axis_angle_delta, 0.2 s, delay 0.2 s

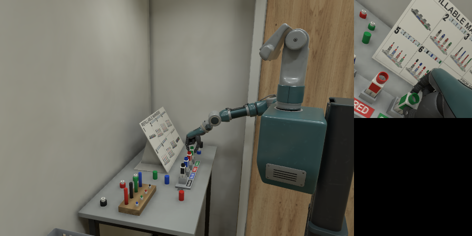R 539 -367 88, 6 3 -100, 97 24 6, 11, tips 16 28 124, 16 63 126, 7 45 62, -10 43 56, -22 42 51. Base. Camera 1 799 617, 46 -85 -26, -88 -48 1

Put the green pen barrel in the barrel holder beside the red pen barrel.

position: 0.0 0.1 1.9; gripper: 2.0; thumb: -0.1 -0.6 0.0; index: -0.1 0.8 0.0; middle: 0.0 -0.1 0.4; ring: 0.0 -0.1 0.2; little: 0.0 0.0 0.2
base: 0.0 0.0 0.0
